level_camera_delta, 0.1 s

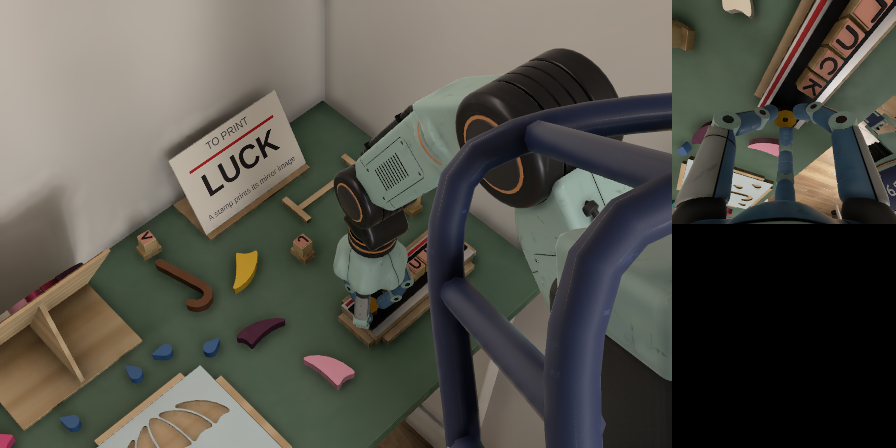R 51 1104 683, 0 100 1, 71 1 -70, 21, tips 0 -16 146, 17 11 146, -15 12 146. Camera 1152, 1 80 59, 100 -1 0

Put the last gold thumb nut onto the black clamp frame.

R500500500500497500486t500499500i499500500m501500500
